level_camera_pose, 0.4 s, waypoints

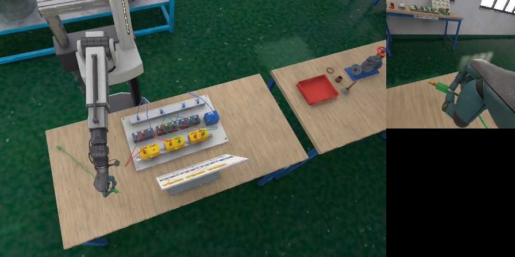R -285 1322 274, 40 90 -18, -40 0 -92, 0, tips 18 38 103, 19 56 104, 7 33 72, -8 29 66, -17 31 58. Base. Camera 2276, 8 90 43, 100 -9 0
R429830319540590482460500408000t500500500i500500500m500500500r500500500l500500500 B500500500

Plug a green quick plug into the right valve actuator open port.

R430819326540590482461500408000t501508495i502491494m500500499r500500498l501500500
